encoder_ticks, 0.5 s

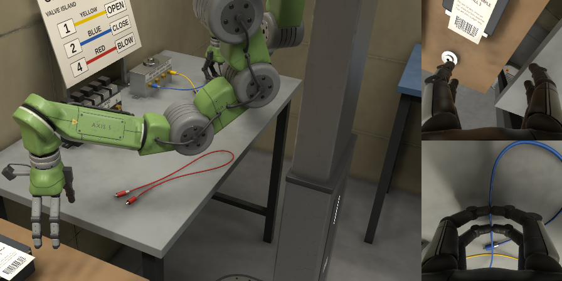R joints 44 6 40 48 142 115 -65, 419 -524 20, 0 0 -100, -96 29 0, 0, tips 19 -8 132, 18 5 132, -18 7 132, -18 -7 132. L joints 45 -21 64 67 55 -142 127, 350 464 106, 0 0 -100, 45 -89 0, 126, tips 18 74 147, 18 -74 147, -18 -74 147, -18 74 147. Torso joints 809. Base. Camera -302 1094 836, 35 -78 -52, -90 -43 3
2547,2116,2506,2591,3658,3359,1305,0,19,-8,132,18,5,132,-18,7,132,-18,-7,132,2557,1806,2774,2812,2674,438,3494,126,18,74,147,18,-74,147,-18,-74,147,-18,74,147,809,0,0,2048

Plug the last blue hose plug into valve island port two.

2537,2313,2358,2460,3719,3241,1343,0,19,2,125,18,-9,122,-18,-8,122,-18,7,122,2558,1805,2775,2813,2675,438,3493,126,18,74,147,18,-74,147,-18,-74,147,-18,74,147,809,0,0,2048
